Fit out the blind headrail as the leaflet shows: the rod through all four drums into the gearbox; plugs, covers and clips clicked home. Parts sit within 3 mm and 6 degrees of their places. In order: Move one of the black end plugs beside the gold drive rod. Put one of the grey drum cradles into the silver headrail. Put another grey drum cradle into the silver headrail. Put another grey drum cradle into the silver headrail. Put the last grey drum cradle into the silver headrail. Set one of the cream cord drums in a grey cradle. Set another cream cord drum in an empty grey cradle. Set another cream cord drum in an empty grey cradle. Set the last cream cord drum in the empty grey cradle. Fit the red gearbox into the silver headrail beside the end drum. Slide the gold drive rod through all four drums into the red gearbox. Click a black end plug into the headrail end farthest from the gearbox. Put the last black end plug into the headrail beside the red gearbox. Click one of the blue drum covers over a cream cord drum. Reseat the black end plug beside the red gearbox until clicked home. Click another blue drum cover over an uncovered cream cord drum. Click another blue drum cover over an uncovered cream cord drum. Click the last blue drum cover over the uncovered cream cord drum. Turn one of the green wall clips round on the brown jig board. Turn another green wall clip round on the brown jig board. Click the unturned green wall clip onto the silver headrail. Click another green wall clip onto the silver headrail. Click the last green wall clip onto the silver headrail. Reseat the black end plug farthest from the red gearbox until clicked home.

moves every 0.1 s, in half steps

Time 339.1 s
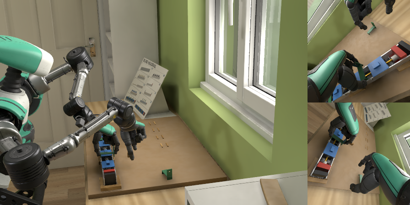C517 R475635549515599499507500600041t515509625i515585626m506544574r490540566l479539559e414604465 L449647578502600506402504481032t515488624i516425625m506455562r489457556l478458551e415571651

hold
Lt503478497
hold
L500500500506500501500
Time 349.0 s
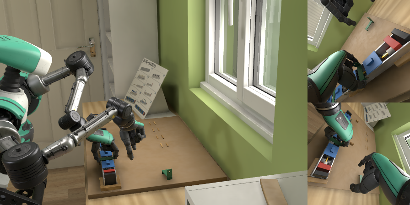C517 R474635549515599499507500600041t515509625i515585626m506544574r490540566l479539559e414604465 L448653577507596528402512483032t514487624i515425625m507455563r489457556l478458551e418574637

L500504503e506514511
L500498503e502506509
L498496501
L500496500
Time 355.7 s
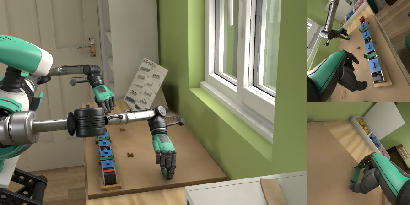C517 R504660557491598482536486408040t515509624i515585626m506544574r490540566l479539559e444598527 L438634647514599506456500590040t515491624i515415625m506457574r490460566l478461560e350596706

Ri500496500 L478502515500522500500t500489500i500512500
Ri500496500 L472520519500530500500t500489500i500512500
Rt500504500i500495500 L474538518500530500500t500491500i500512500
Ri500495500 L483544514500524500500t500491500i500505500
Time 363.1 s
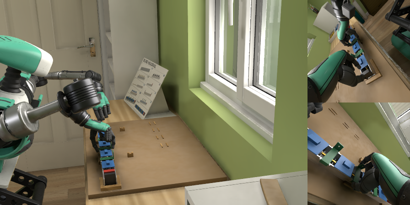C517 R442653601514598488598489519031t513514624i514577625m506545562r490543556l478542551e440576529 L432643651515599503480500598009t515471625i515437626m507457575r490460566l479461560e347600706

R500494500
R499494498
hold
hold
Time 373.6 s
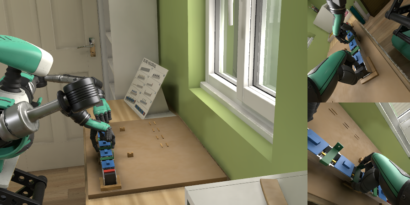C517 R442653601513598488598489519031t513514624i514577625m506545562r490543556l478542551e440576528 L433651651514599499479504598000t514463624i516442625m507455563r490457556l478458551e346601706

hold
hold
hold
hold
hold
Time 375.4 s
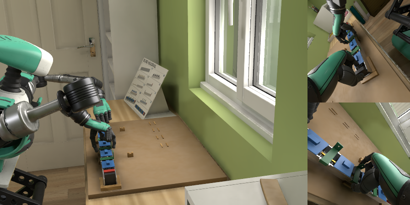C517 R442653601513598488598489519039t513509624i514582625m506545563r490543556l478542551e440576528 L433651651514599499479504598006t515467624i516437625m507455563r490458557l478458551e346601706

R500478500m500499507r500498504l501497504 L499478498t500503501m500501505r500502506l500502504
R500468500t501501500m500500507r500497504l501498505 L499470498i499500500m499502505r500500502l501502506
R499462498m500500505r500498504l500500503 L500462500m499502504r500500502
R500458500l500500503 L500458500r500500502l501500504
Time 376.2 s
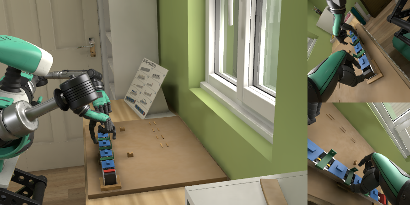C517 R442644601513598488598489519041t515509624i515585625m506544574r490539565l479539559e439572525 L433642651514599499479503598009t515471625i515436626m506458573r490460565l479461560e347600706

R500496500t500497500i500503500r500501501 L500496500t500502500i500499500m500499501
R499474498t500491500i500508500e492482493 L499476498t500507500i500493500m500499501
R499452498i500508500 L500452500t500512500i500488500m500499501
R497440500 L500440500
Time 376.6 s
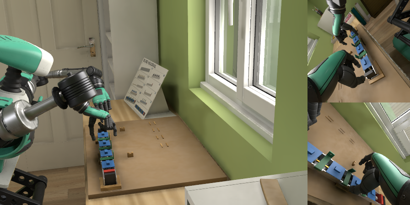C517 R442639601513598488598489519051t515502624i515592626m506544574r490540566l479539559e437569524 L433637651514599499479504598019t514477625i515429626m506457574r490460566l479461560e347599706

R500442500i500502500 L500442500
R500448500 L499448498
R500456500 L500456500
R500468500 L500468500
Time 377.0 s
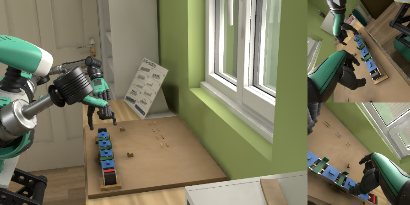C517 R442628601513598488598489519054t515500624i515594625m506544574r490540566l479539559e436566522 L433626651514599500479503598027t514483625i515423626m506457574r490460566l479461560e349597706

R500478500 L500480500
L500490500
hold
R500500500
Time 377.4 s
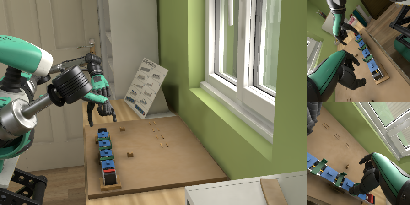C517 R442625601513598488598489519054t515500624i515594625m506544574r490540566l479539559e435565521 L433623651514599499479503598027t514483625i515423626m506457574r490460566l479461560e349597706

hold
hold
hold
hold
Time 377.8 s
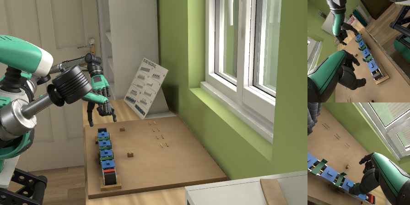C517 R442625601513598488598489519054t515500624i515594625m506544574r490540566l479539559e435565521 L433623651514599499479503598027t514483625i515423626m506457574r490460566l479461560e349597706

hold
hold
hold
hold
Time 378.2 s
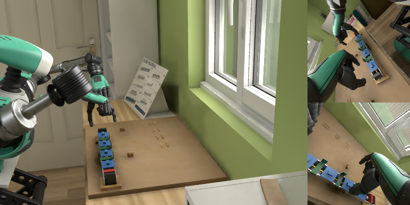C517 R442625601513598488598489519054t515500624i515594625m506544574r490540566l479539559e435565521 L433623651514599499479503598027t514483625i515423626m506457574r490460566l479461560e349597706

done
